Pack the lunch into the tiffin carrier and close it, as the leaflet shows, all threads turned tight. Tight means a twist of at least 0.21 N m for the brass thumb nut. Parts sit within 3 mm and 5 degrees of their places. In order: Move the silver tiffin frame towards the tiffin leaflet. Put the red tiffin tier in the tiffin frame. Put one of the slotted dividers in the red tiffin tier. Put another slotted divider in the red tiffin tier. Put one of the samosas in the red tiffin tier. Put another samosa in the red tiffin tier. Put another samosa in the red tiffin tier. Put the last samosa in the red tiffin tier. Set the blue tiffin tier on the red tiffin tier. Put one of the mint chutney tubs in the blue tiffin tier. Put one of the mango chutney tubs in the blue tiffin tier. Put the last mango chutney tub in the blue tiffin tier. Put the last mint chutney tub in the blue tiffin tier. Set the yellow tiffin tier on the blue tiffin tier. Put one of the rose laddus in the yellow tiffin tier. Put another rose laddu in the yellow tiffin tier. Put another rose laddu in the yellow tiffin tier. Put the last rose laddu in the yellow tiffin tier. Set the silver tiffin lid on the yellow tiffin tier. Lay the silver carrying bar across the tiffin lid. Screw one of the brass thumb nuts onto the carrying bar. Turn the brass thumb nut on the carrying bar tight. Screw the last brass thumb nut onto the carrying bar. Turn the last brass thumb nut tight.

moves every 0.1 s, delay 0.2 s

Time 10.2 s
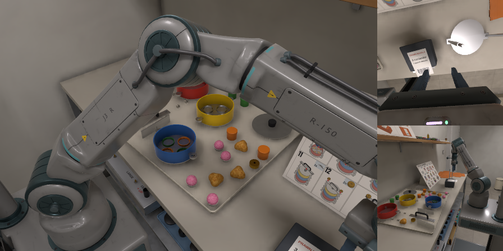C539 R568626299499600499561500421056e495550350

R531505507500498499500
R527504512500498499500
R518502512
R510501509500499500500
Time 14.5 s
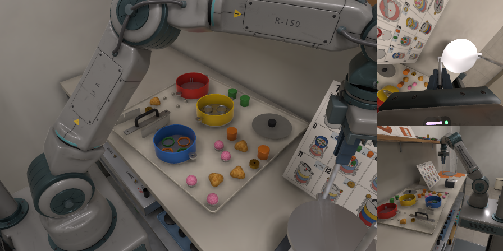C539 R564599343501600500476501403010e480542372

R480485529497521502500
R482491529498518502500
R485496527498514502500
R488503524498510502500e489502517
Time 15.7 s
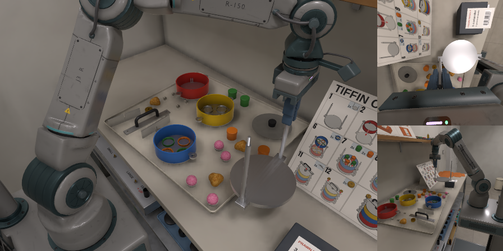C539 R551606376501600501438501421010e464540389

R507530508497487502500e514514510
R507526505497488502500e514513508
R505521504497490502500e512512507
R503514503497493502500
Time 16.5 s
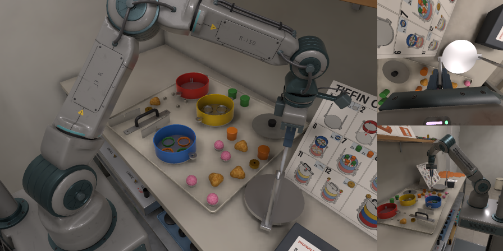C539 R557630383501600500464501407010e472548394

R499497499496500501500
hold
R499501499496499502500
R499506499497498502500
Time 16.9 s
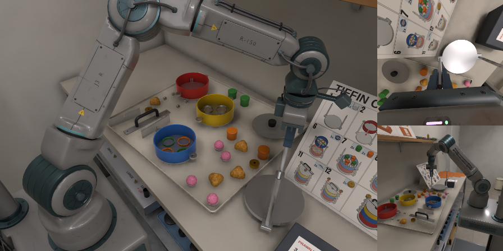C539 R557630383500600500464500407010e472549394

R499510499
R499509500498499500500
R499507499
R499505499498500501500
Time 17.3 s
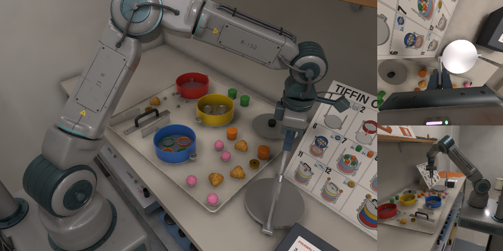C539 R557634384500600499466499406010e473550395

hold
R499499499498500501500
hold
hold
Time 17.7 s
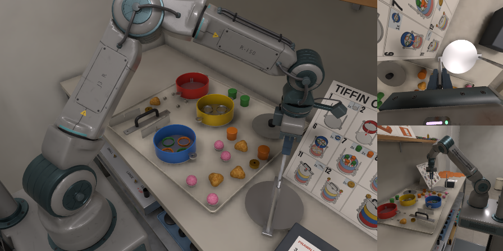C539 R557637384501600500466500406010e474550395

R499502499501500500524
hold
hold
hold
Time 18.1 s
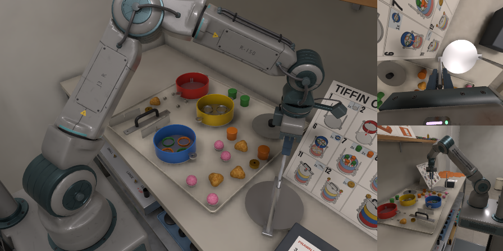C539 R557637383501600501466501406028e474550395

R500499501
R500492500
R497485501
R483482508500499500500
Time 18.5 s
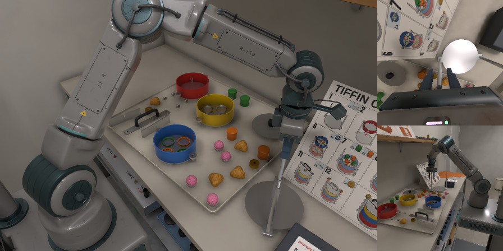C539 R557637383501600501466501406034e474550395

R467485516e467483503
R457493529500496500500
R455501540500493500500
R461506548500490500500
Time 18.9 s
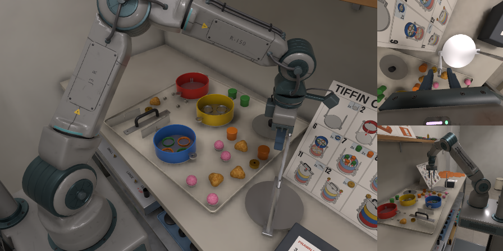C539 R550631387501600501467501406034e466545394

R467508552499487501492e474498511
R472509556499485501500e480504515
R474509558500484500500e483506515
R475509558501484500500e485507515
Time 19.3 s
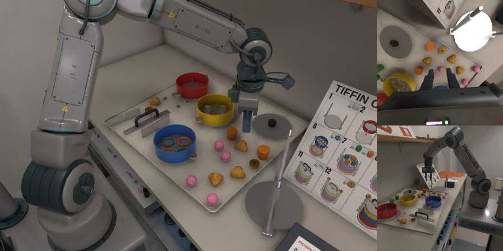C539 R532632406501600501481501402026e451540397

R475509558501485500500
R475509558500485500500
R475509558500484500500
R475509557501484500500
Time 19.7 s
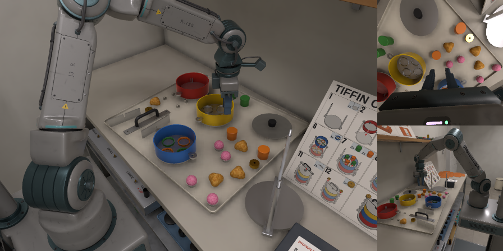C539 R521636431501600501504501400026e444544404

R475509558501484500500e491517520
R475508558501485500500e492520522
R474509558500485500500e494521521
R475509557500484500500e497523521
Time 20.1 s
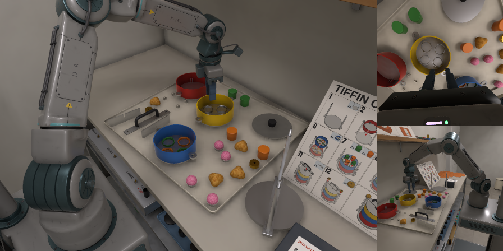C539 R510640456501600501528501404026e440550412

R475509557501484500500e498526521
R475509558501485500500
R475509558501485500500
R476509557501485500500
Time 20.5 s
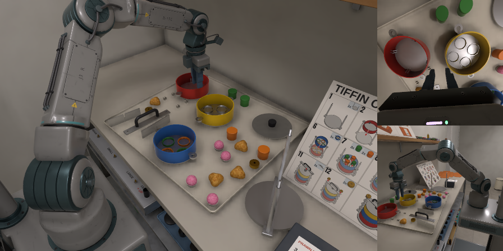C539 R498644481501600501550501413026e438560421

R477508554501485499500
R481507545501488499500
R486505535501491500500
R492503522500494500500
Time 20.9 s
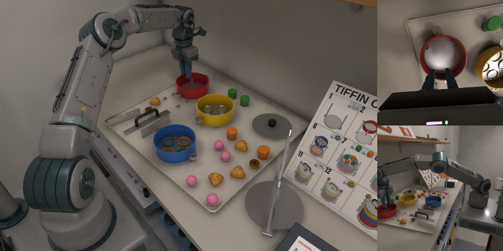C539 R487648506501600502568501427026e441576430

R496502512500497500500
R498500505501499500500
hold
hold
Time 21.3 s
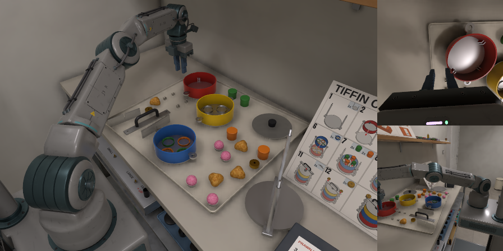C539 R482650517501600502575501434026e446589435

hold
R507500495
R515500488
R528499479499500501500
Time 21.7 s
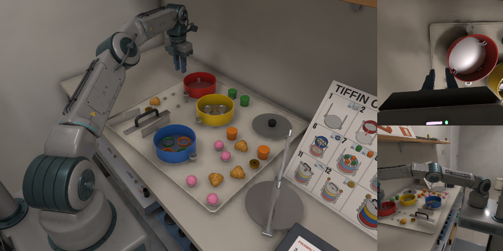C539 R482650517501600503575501434026e446589435

R539498472499499501500
R547499466e512483490
R548498464
R541498469499500500500
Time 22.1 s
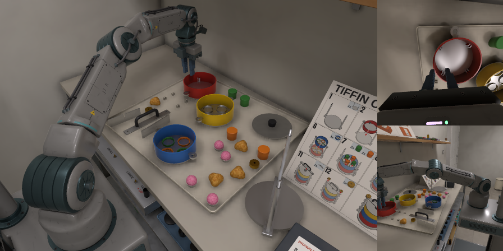C539 R493650509500600502575501434026e449583432

R532499476
R520500485
R511499492
hold
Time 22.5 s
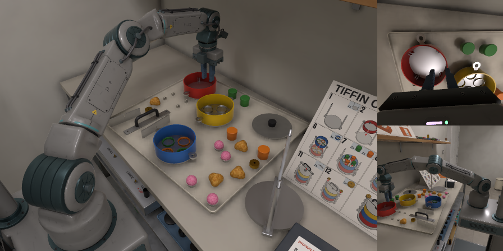C539 R511649496500600501576501435026e456578428

R501500499
hold
hold
R501507500
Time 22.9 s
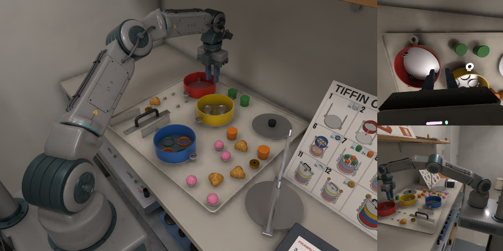C539 R514649494500600501576501435026e457578427

R501516500
R501523500
R500524500499500500500
R500519500
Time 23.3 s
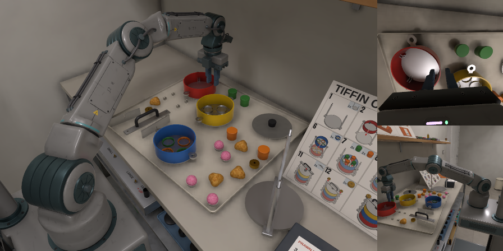C539 R514654494500600501576501435026e457579428

R500512500
R500505500
hold
hold
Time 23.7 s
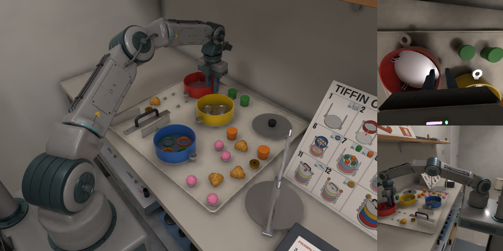C539 R514661494500600500576500435026e458583429

R500500499500500500474
hold
hold
hold
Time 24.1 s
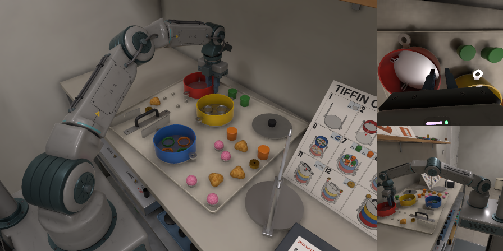C539 R514661494500600500576500435008e458583429

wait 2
R500492500
R501483499
R502468495
R503458487501499501500e496476490
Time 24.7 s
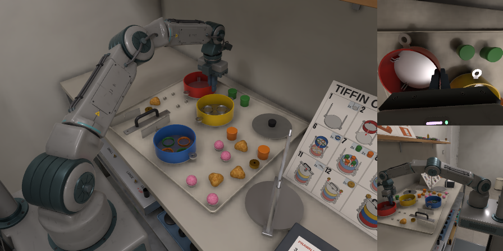C539 R514659494500600500576500435003e458582429

R507461469501497501500
R511472452500496501500
R513479443500496500500
R514482441500496500500
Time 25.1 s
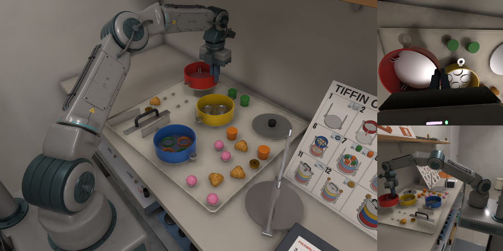C539 R517644485500600501578501437003e456572424

R514483441499496500500
R514483441499496500500e498471474
R514484441500496500500e498473473
R514484441500496501500e501475472
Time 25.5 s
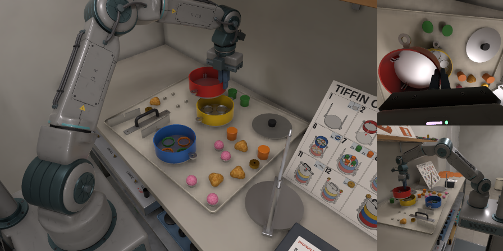C539 R523636459500600500581500442003e454555412

R514483441500496501500e503478471
R514483442500496500500
R513483442500495500500
R514483441499495500500
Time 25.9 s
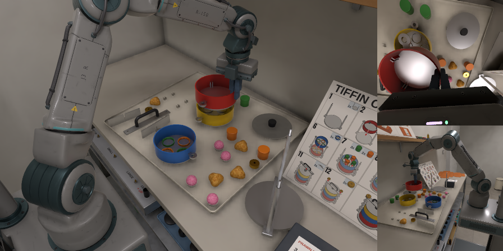C539 R530629434500600500585500447003e454544400

R515484441499496500500
R514484442500496500500
R514484442500496501500e504491477
R514483442500496501500e505493480
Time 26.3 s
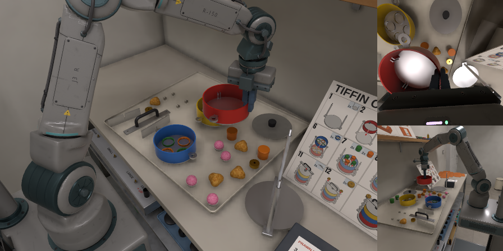C539 R536622409501600500588499453003e455536387

R514484442500496500500
R515484442500496500500
R519485443500496500500
R525487447500497500500
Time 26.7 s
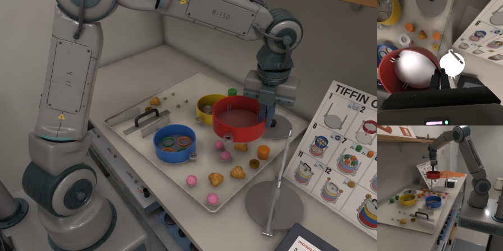C539 R543616383501600500591499459003e457533377

R536490456499498500500
R543496466e542521502
R537507479e537521503
R524515489e525516502
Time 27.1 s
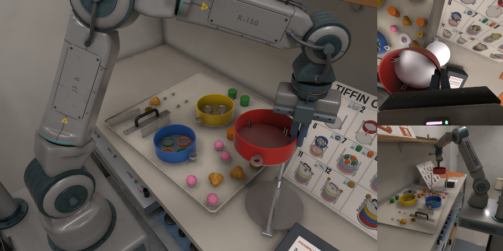C539 R556610362501600499593499463003e467534371

R510513496
R502509500
R500505501
hold
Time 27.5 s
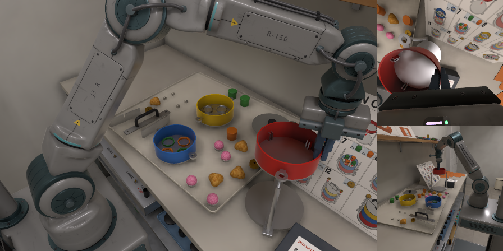C539 R565616358501600499593499463003e479541373

hold
R499499500
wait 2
R500506500501500501500
R499513500
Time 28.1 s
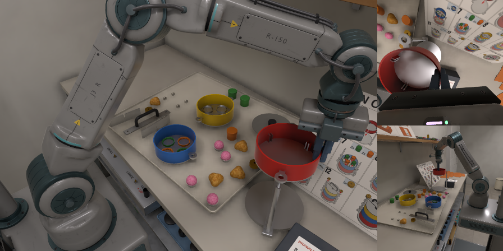C539 R565617358501600499593499463003e479542373

R499516500
R500514500501500500500
R500511500
R500508500
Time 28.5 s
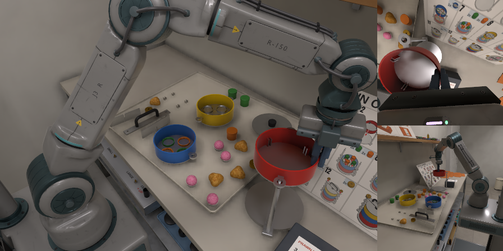C539 R565621358500600500593500463003e480542373

hold
hold
hold
R500508500
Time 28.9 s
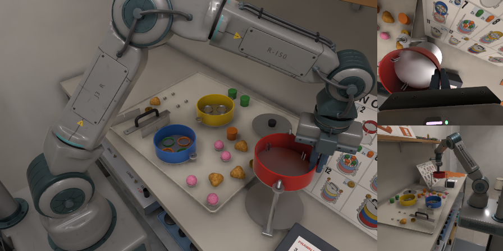C539 R565625358501600501593500463003e481543373

R500519500
R500534500
R500544500e513514508
R500550500
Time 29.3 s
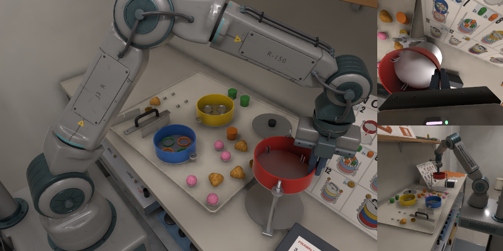C539 R565629358501600501593500463003e482544374

R500548501
R499538500
R499527500
R500517500
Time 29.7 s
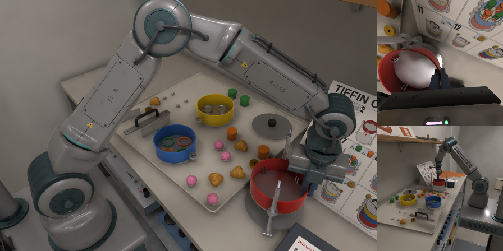C539 R565650358501600500593500463003e488551376

R500510500
R500504500
hold
hold
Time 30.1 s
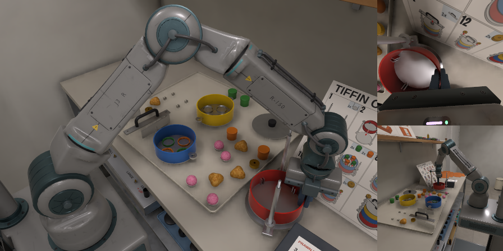C539 R565659358501600500593500463003e492554377

R499500500500500500512
hold
hold
hold
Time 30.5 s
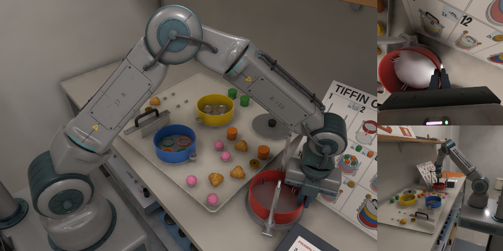C539 R565659358501600500593499463015e492554377

R500496500
R500488500
R500475500
R499461501e485486500
R489456508500501500500e476480503
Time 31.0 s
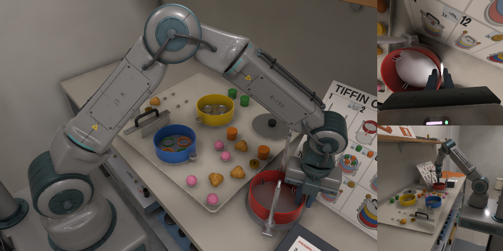C539 R565657358501600500593500463015e491553376

R475460519500503500500e466474505
R462474528500505500509e459474507
R454492533500506501500e458478508
R450504536500506501500e459481507
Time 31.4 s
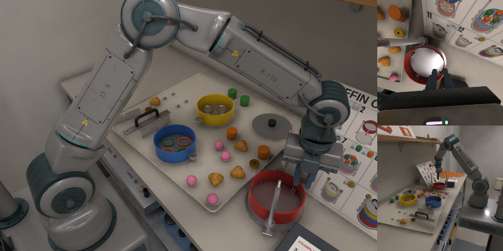C539 R560640362501600501592499461015e480544377

R450507537500506501500e460483505
R449507537500507500500e462485503
R450507537500507500500
R450507537500506501500
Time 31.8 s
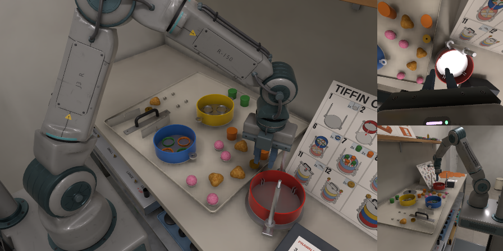C539 R539639377501600501588500453024e462536380

R450507536500506501500
R450507537500507501500
R449507537500507501500e472494498
R450507537500507500500e473496499
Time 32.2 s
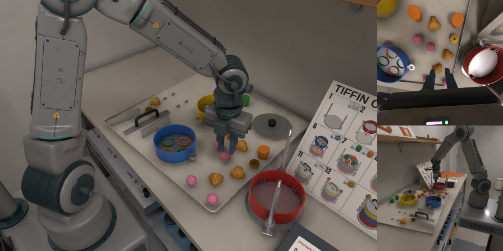C539 R517642393501600500583500444024e447530379

R450507537501506500500e476497498
R450507537501506501500
R450507536500507501500
R450507537500507500500
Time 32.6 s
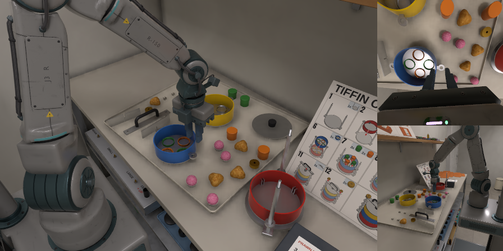C539 R494645409501600500577500436024e435528378

R450507537500506500500
R451506537500506501500e477505512
R451507537501507501500e475507514
R450507537501507500500
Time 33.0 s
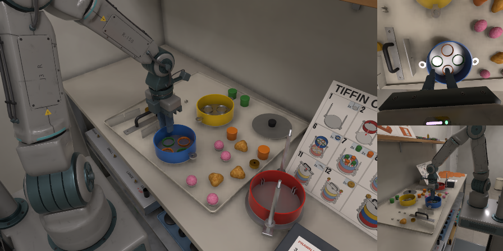C539 R472648424500600500570500429024e426528380

R450506536500507500500
R450507536500506501500
R452507536501506501500
R457506532501506500500e474513514
